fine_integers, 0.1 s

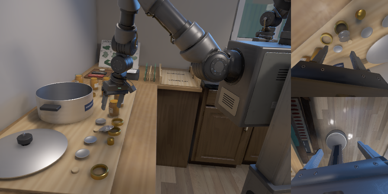R 352 -160 337, 0 0 -100, 0 -100 0, 110. L 265 599 131, 12 21 -97, -51 85 12, 70. Base. Camera -547 598 508, 91 -17 -37, -16 -99 7
35166,-16021,33676,-31400,2,-28,11000,26470,59869,13150,-7692,28578,2537,7000,0,0,0

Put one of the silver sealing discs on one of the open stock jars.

35245,-16039,33641,-31399,4,-20,11000,25890,61489,12116,-10645,25022,3986,7000,23,0,2
